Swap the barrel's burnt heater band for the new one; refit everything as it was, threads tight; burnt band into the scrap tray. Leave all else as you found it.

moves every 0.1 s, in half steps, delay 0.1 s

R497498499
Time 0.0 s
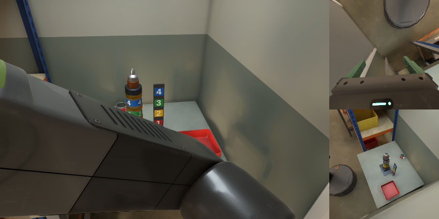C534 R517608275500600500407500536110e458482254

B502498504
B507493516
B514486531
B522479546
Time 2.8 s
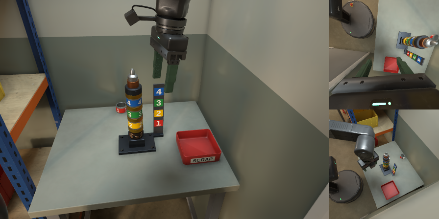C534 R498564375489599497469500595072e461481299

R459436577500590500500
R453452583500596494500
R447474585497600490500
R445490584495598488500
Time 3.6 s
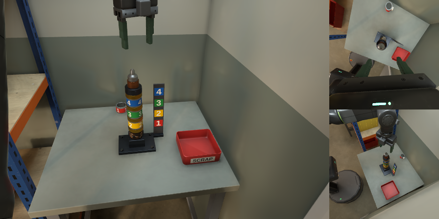C534 R480553407500600500580500560072e453491317

R500498496500502500500
hold
hold
hold
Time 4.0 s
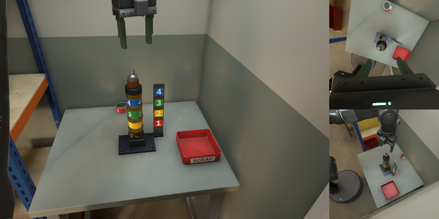C534 R480553407500600500581500558072e453492318

hold
hold
hold
R500496496
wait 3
R494522498
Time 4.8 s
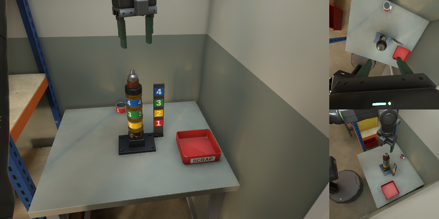C534 R480552407500600500581500559072e453492318

R490548499
R486572499500498502500
R484582501502496502500
R484588501
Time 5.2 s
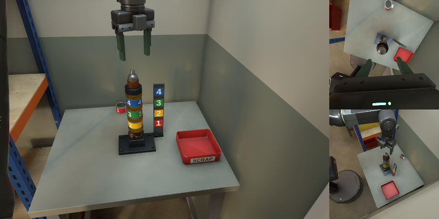C534 R478564407500600500581501559072e452492319

R486586499
R490578499500498500500
R494568498
R498558498
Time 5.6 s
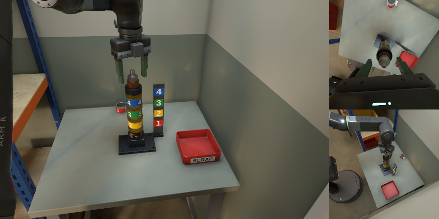C534 R475582408500600500579500561072e451495322

R500548498
R500528498
hold
hold
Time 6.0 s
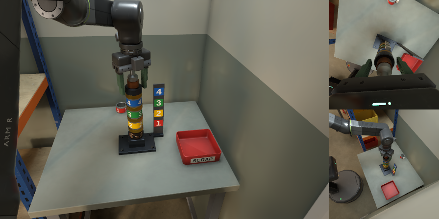C534 R475591408499600500579500561072e452497325

R500498498500500500460
R500498498500500500460
R500498498500500500460
R498498498500500498460
R498498496500500500490
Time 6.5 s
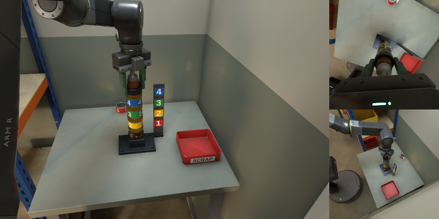C534 R476591408499600500579500561056e452497325

R498498496500500500490
R498498496500500500490
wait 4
R498498498500452500500
R500498498500402500500
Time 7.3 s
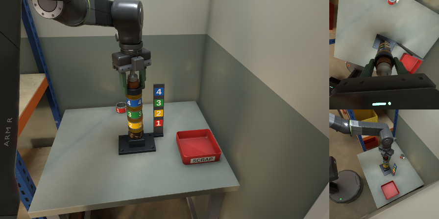C534 R476591408500600500577500563056e452497325

R500498498500380500500
R498498500500380500500
R498498500502380500500
R498498500502380500500
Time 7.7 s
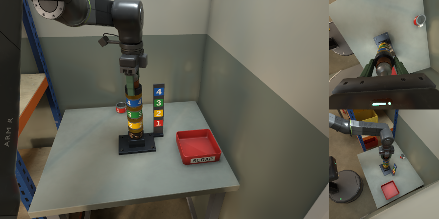C534 R476591408500600500502500600056e452498325

R498498500502382500500
R498498500502382500500
R496498500502380500500
R496498500502380500500
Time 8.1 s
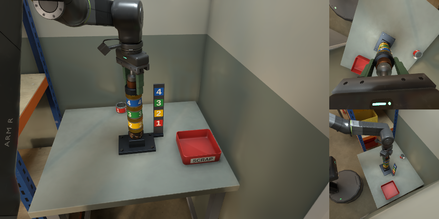C534 R476591408500600500424500565056e452498325

R496498500502380500500
R496498498502380500500
R496498498502380500500
R496498498502380500500
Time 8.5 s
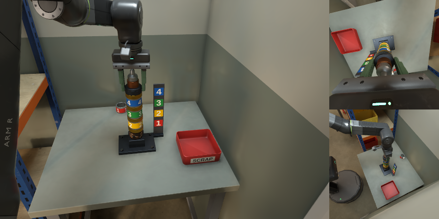C534 R475591408500600500402500482056e451498325

R496498498500380500500
R496498498500380500500
R496498496500380500500
R496498496500380500500
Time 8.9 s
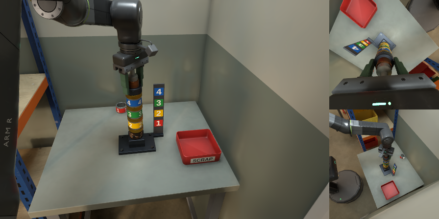C534 R475591408500600500452500412056e451498325

R496498496500382500500
R496498496500382500500
R498498496500380500500
R498498496500380500500
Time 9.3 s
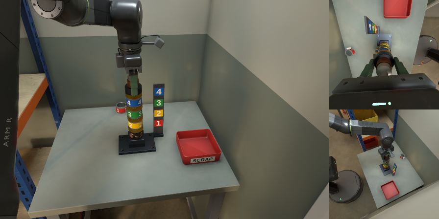C534 R475590408500600500537500407056e451497325

R498498496500380500500
R498498496500388500500
R498498496500430500500
R498498496500474500500
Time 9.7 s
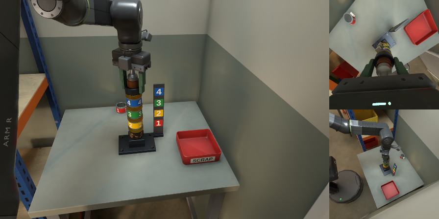C534 R475590408500600500593500464056e451497325

hold
hold
R496498496500500500510
hold
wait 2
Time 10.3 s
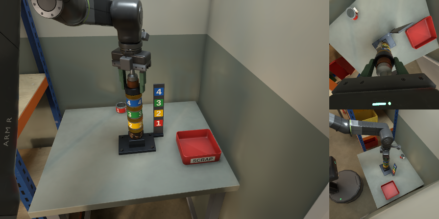C534 R475590408500600500595500469056e451497325

hold
R500498498
R500500498500510500500
R500500498500550500500
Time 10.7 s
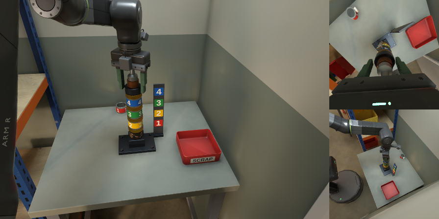C534 R475590408500600500595500468066e451497325

R500498498500594500500
R500498498500616500500
R500498498500622500500
R500498498500622500500
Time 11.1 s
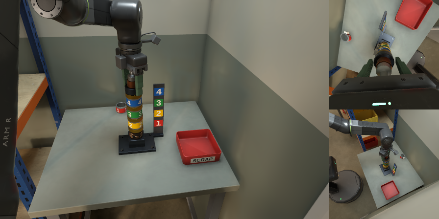C534 R475591408500600500553500415066e451497325

R500498498500620500500
R500498498500620500500
R498498498500622500500
R498498498500622500500
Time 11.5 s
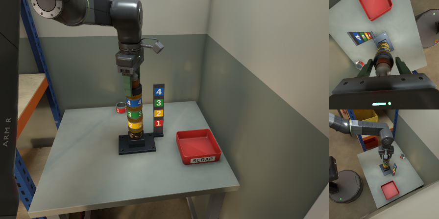C534 R475590408500600500467500406066e451497325

R500498498500620500500
R500498498500620500500
R500498498500622500500
R498498498500622500500
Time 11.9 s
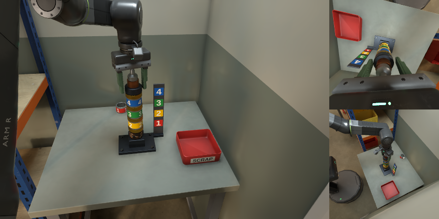C534 R475590408500600500406500467066e451497325

R500498498500620500500
R500500498500620500500
R500500498500622502500
R498498498500622502500
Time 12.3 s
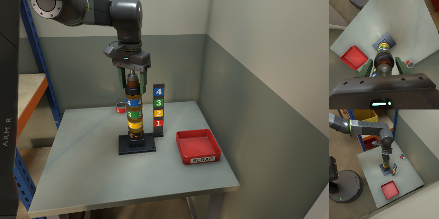C534 R475591408500600500415500553066e451497325

R500498498500620500500
R500498498500620500500
R498498498500622500500
R500498498500622500500
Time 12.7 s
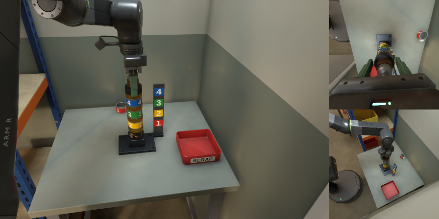C534 R475591408500600500488500599066e451497325

R500498498500620500500
R500498498500620500500
R498498498500622500500
R498498498500622500500
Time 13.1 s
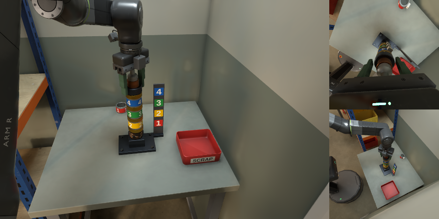C534 R475590408500600500570500571066e451497325

R500498498500612500460
R500498498500570500460
R500498498502526500460
hold
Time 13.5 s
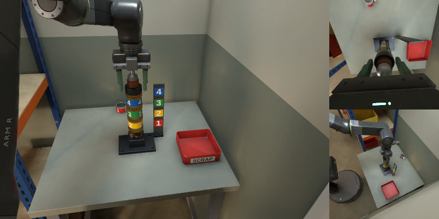C534 R475590408500600500599500514057e451497325

R498498498500500500490
R498498498500500500490
R498498498500492500490
R498498498500450500500
R498498498500406500500
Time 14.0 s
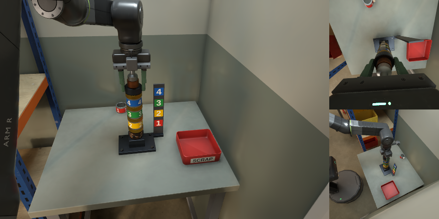C534 R475591408500600500599500515056e452497325

R498498498500384498500
R498498498500380498500
R498498498502378500500
R498498498502378500500
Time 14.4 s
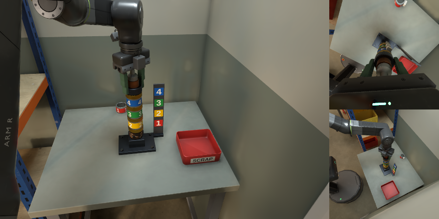C534 R475590408500600500560500580056e451497325

R498498498502378500500
R498498496502380500500
R496498496502380500500
R496498496502378500500
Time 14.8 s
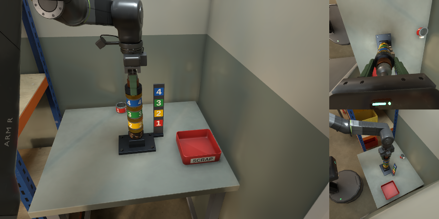C534 R475590408500600500474500597056e451497325

R496498496502378500500
R498498496502378500500
R498498496500380500500
R498498496500380500500
